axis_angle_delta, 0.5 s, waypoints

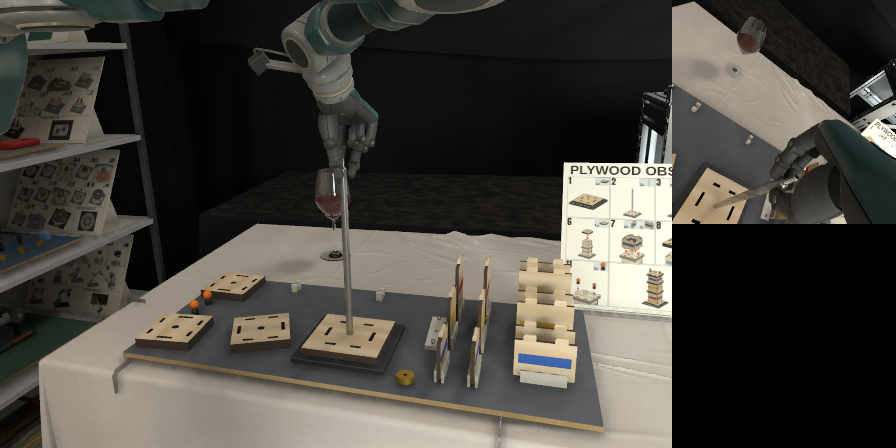R 470 -288 328, -1 1 -100, 100 -6 -1, 9, tips 14 33 123, 23 54 124, 4 60 126, -9 41 57, -22 40 51. Base. Camera -344 -565 498, 90 32 -29, 32 -95 -5

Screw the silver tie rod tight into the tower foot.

position: 0.2 0.0 0.0; rotation: 0.03 -0.04 1.00 12.6; gripper: 0.6; thumb: 0.0 0.2 0.0; index: 0.0 0.0 0.0; middle: 0.0 0.0 0.0; ring: 0.0 0.1 0.0; little: 0.0 0.0 0.0
base: 0.0 0.0 0.0
